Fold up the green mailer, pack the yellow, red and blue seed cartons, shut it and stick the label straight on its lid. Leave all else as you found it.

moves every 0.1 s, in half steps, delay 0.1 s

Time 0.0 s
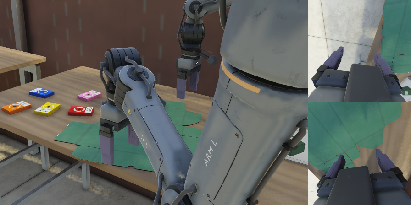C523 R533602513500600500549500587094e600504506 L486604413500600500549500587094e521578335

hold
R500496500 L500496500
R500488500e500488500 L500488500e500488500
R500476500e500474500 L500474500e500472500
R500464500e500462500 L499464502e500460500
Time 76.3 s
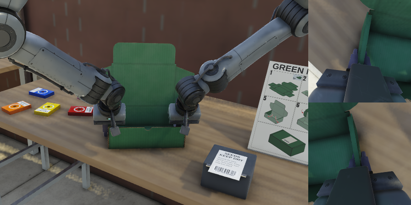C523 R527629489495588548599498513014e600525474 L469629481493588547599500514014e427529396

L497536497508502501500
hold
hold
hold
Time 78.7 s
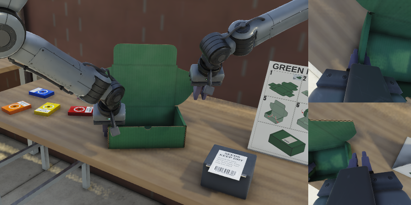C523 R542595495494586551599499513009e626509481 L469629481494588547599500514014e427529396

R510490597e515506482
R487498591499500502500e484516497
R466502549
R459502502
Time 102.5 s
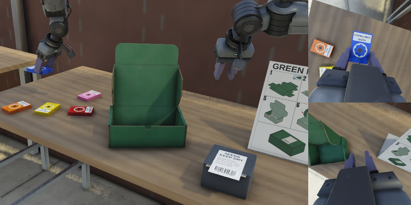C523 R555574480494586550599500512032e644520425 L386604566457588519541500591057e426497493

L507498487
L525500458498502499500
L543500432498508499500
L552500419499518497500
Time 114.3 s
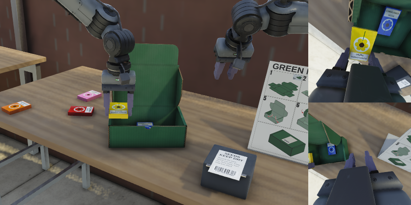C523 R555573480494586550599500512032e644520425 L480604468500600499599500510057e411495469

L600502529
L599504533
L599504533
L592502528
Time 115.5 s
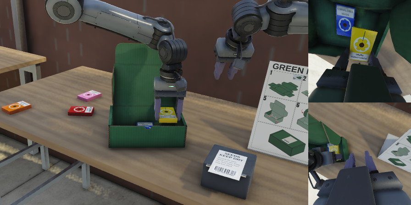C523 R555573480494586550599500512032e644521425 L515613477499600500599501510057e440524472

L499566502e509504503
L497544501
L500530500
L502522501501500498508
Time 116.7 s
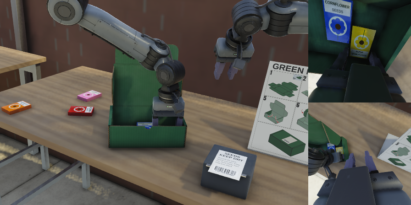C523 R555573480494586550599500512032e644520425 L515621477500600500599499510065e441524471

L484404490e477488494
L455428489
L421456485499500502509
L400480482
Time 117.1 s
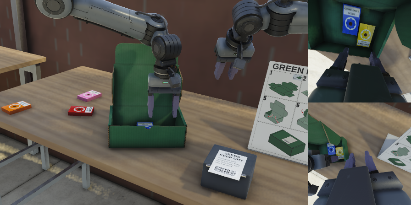C523 R555573480494586550599500512032e644520425 L509606475501600501599499510065e435520470

L398494481
L398500481
L398500483
L398500483
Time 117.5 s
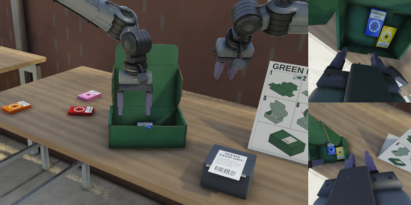C523 R555573480494586550599500512032e644520425 L486604471500600500599500510074e417503469

L399500486
L398500494
L402500508500504500500
L412500535500526500500
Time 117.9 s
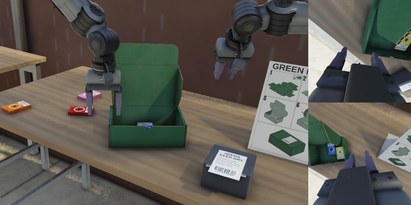C523 R555573480494586550599500512032e644520425 L464604469500600500600500510074e406484470

L422502559500550500500
L431504575500564500500
L437506582500570500500
L444510586500572500500
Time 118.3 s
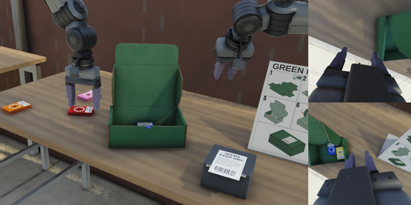C523 R555573480494586550599500512032e644520425 L447605482500600500596500471074e404472474

L452518587500572500500
L461526588500572500500
L466532590502574501500
L468536591501574503500
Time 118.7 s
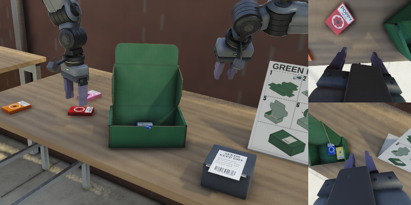C523 R555573480494586550599500512032e644520425 L437610502501600500566500425074e405474476

L468538591499574502500
L470536591500572500500
L472532586502568501500
L484520552501542503500
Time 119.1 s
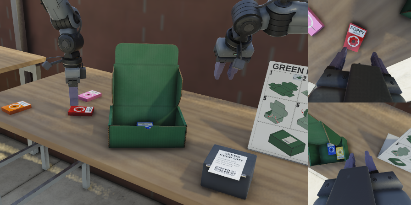C523 R555573480494586550599500512032e644520425 L430618521501600500517500402074e411487479

L494506517501514503500
hold
L499500497500500500500
hold
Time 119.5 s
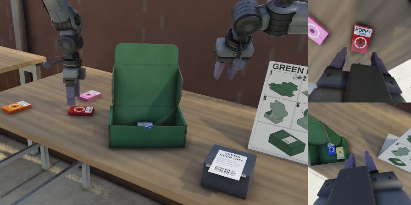C523 R555573480494586550599500512032e644520425 L428620526500600500505500400074e415491482

L500500500
L500504500
L500526500500502500500
L502546501e525534509
L504546499500502500500
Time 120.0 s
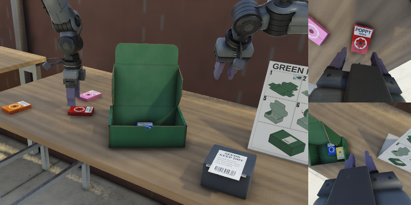C523 R555573480494586550599500512032e644520425 L428622526500600500504500400074e416493482

L501534503
L498526499
L500518500
L500510500
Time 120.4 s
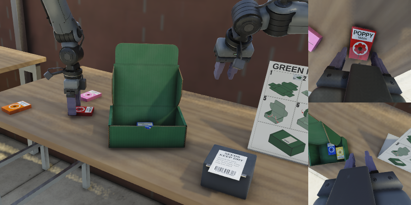C523 R555573480494586550599500512032e644521425 L429630526500600500503500400074e421499483

hold
hold
L500500500500500500481
hold
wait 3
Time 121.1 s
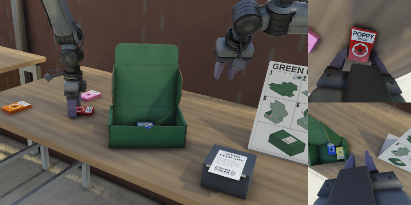C523 R555573480494586550599500512032e644521425 L429632526500600500503500400074e422501483

hold
hold
hold
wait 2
L501468496500486500500
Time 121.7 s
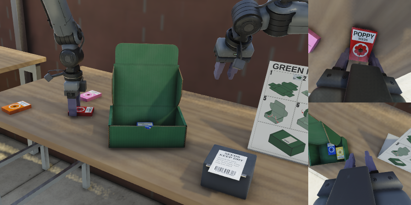C523 R555573480494586550599500512032e644521425 L429632526500600500503500400057e422501483

L503438491500468500500
L506432477500442500500
L516442459500418500500
L524456445500406500500
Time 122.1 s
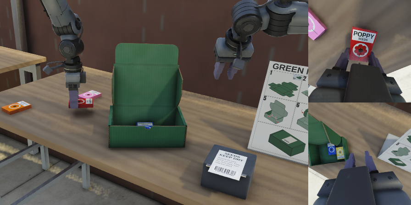C523 R555573480494586550599500512032e644521425 L429621523500600501528501404057e414492480

L526466439501404498500
L526472437501404498500
L527474435499404497500
L528476433499404497500
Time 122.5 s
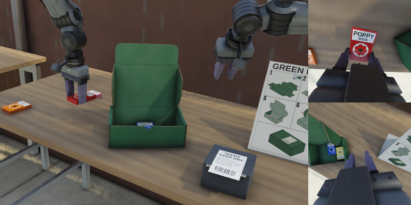C523 R555573480494586550599500512032e644521425 L435613510499600501584501446057e408482475

L528478433500410500500
L528482433500438500500
L530486434501468498500
L530490432500486500500
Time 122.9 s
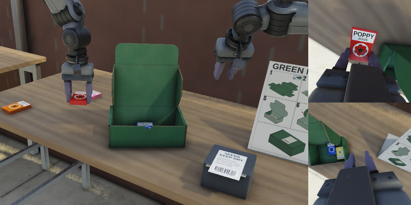C523 R555573480494586550599500512032e644521425 L441608496499600501600501505057e405475474

L531492430
L533494431
L532494433
L536494434
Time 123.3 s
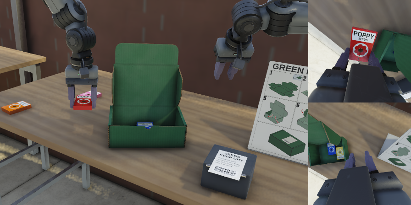C523 R555573480494586550599500512032e644521425 L448606481499600501599501511057e404474472

L541494438
L551496450
L561496464
L571498485e513548488
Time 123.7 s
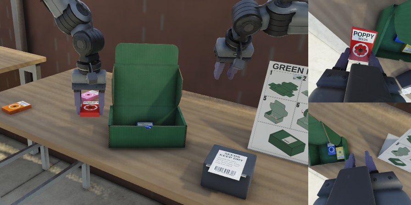C523 R555573480494586550599500512032e644521425 L457605467499600501599501511057e404478469

L574500501
L574500513
L569502520
L561504536
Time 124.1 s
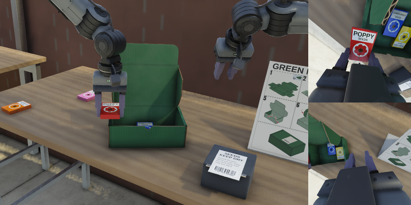C523 R555573480494586550599500512032e644520425 L473604466499600501599500511057e408490466

L552506546
L529502531
L509500510498500499500
hold
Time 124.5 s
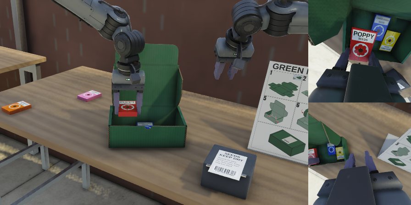C523 R555573480494586550599500512032e644520425 L484605474500600500599500511057e414501466

hold
L500538500
L498574499
L501586498
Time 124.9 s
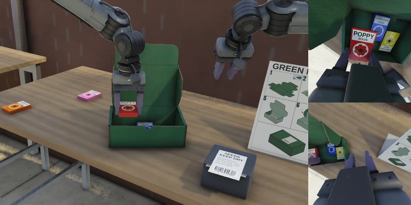C523 R555573480494586550599500512032e644520425 L484611474500600500599500511057e416505464

L499582502
L499564502
L500542500e517518500
L500528500
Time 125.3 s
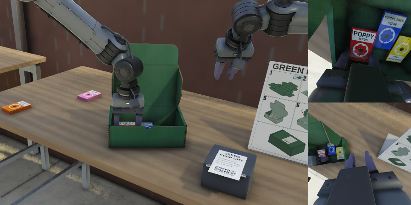C523 R555573480494586550599500512032e644520425 L484626474500600500599500511057e420511462

L499522502503500499507
L500514500
hold
hold
